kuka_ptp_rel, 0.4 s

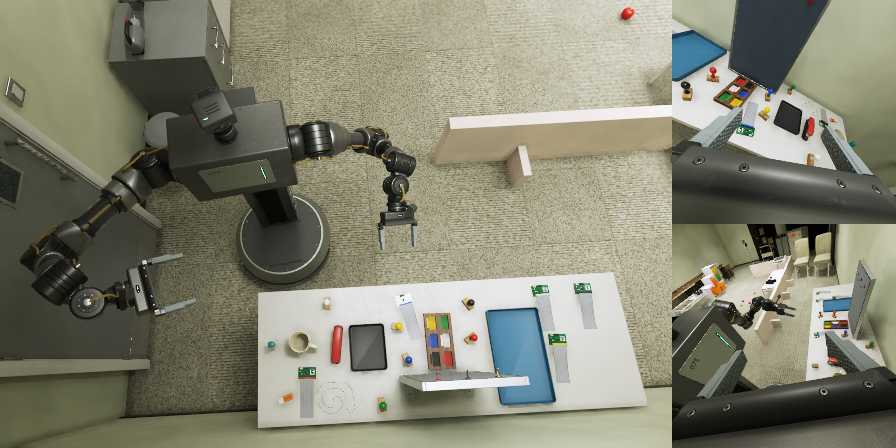R joints 109 42 -61 90 -64 56 -98, 479 -132 731, -18 89 -41, 98 18 -5, 110. L joints -24 33 55 135 -66 -18 -92, 397 484 329, 90 -11 -41, 0 -97 26, 110. Torso joints 873. Base. Camera 735 223 1754, -30 4 -95, 18 98 -2

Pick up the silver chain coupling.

R: PTP_REL {A1 -0.09, A2 0.02, A3 0.03, A4 0.06, A5 0.06, A6 -0.05, A7 0.01}
L: PTP_REL {A1 -0.24, A2 -0.04, A3 0.29, A4 0.10, A5 -0.02, A6 0.20, A7 0.01}
SET_base({forward 0.0, left 0.0, turn_left 8.46})
